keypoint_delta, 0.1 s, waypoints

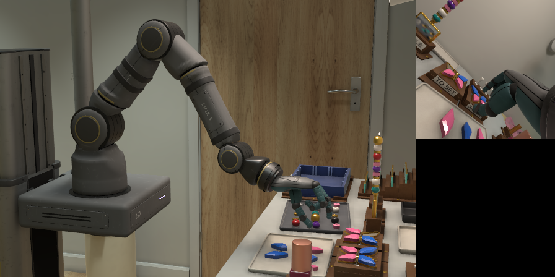R 225 382 1166, 41 87 -28, 79 -49 -37, 21, tips 12 16 105, 13 62 106, 5 37 62. Base. Camera 466, 0 18 98, 100 0 0

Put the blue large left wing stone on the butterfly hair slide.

R448503487535493544508503519t500499500i500500500m500500500 B500500500
